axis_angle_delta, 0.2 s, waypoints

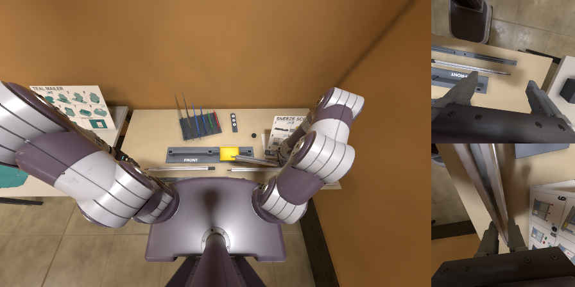R 294 -369 867, -1 -14 -99, 100 1 -1, 22. L 204 393 1050, -4 -1 -100, -2 100 0, 94. Base. Head 0 62. Camera 6 0 1655, 47 0 -88, 0 -100 0

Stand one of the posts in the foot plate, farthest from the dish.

right position: 1.0 5.6 1.1; rotation: 1.00 0.01 0.00 6.5; gripper: 0.0
left position: 0.0 0.0 0.0; rotation: -0.81 -0.59 0.05 0.1
base: 0.0 0.0 0.0
head: 0.1 -0.1
